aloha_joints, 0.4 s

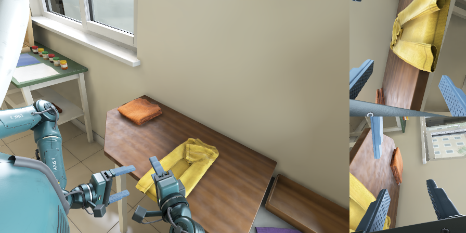R joints 86 52 -120 130 -56 -27 31, 402 -13 159, 48 87 -12, -4 16 99, 56. L joints 64 34 -126 131 -36 -94 23, 378 78 44, 94 -24 -24, -25 0 -97, 99. Torso joints 354. Base. Camera 97 -248 614, 70 44 -56, 60 -79 12
[1.113, 0.599, -2.200, 2.291, -0.636, -1.641, 0.403, 0.90, 1.508, 0.910, -2.086, 2.273, -0.979, -0.467, 0.546, 0.51, 0.354, 0.000, 0.000, 0.000]

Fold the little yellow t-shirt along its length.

[1.113, 0.599, -2.200, 2.290, -0.636, -1.641, 0.403, 0.90, 1.292, 0.842, -2.095, 2.319, -0.864, -0.943, 0.453, 0.51, 0.355, 0.000, 0.000, 0.000]
